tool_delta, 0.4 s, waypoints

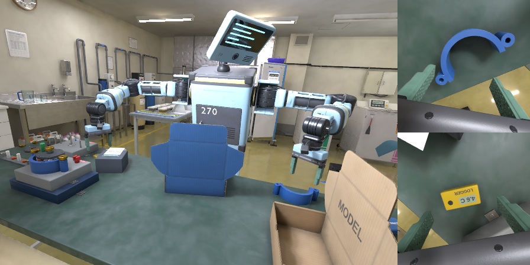R -524 388 988, 0 100 0, -68 0 -74, 102. L 448 351 694, -1 100 0, -54 0 84, 88. Base. Camera 449, 2 27 96, 100 -6 0

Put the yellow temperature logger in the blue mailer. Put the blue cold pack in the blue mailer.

R500500500 L442368508501500527500 B500500500
